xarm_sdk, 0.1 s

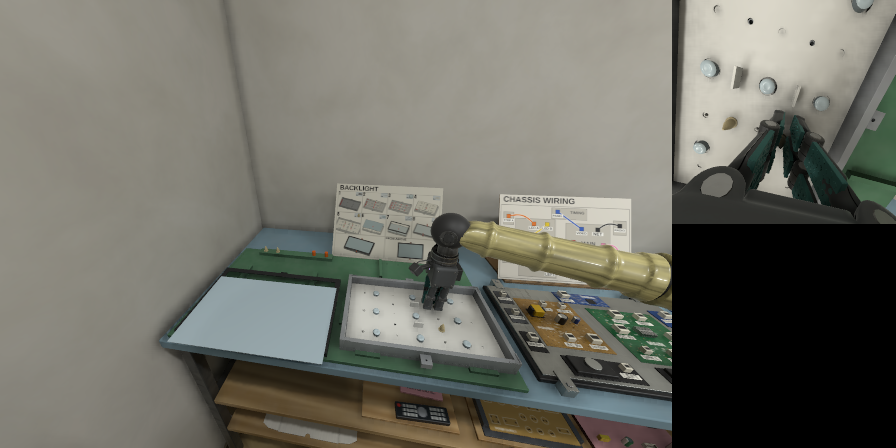R 567 -348 53, -1 -1 -100, 96 -28 0, 11. Base. Head -8 27. Camera 140 -13 544, 88 -12 -46, -13 -99 0
arm.set_servo_cartesian([566.6, -348.4, 53.0, -179.8, 0.5, 74.0])
arm.set_gripper_position(81)
base.move(0.0, 0.0, 0.0)
head.move(-7.7, 27.3)

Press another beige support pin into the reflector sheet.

arm.set_servo_cartesian([566.8, -347.9, 46.1, -179.8, 0.3, 74.0])
arm.set_gripper_position(45)
base.move(0.1, 0.0, 0.0)
